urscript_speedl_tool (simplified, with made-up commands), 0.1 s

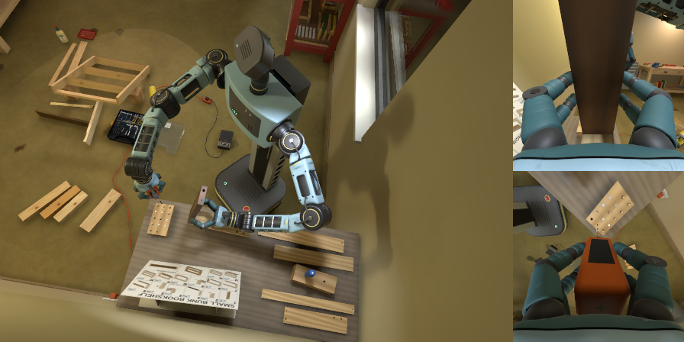R -332 1166 416, -2 100 0, -81 -1 -59, 34, tips 19 -23 130, 19 27 131, -19 24 131, -19 -25 131. L -151 1164 328, -97 -20 15, 16 -4 99, 56, tips 19 35 130, 19 -37 131, -19 -37 131, -19 35 131. Base. Camera 1441, 7 91 40, 100 -8 0

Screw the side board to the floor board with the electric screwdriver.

right: speedl(in_tool([0.000, 0.000, 0.000, 0.00, 0.00, 0.00]), a=5)
right: rq_move(212)
right: set_thumb([0.000, 0.000, 0.000])
right: set_index([0.000, 0.000, 0.000])
right: set_middle([0.000, 0.000, 0.000])
right: set_ring([0.000, 0.000, 0.000])
left: speedl(in_tool([0.207, -0.039, 0.032, -0.19, 0.60, -0.15]), a=5)
left: rq_move(160)
left: set_thumb([0.000, 0.000, 0.000])
left: set_index([0.000, 0.000, 0.000])
left: set_middle([0.000, 0.000, 0.000])
left: set_ring([0.000, 0.000, 0.000])
set_base([0.000, 0.000, 0.00])
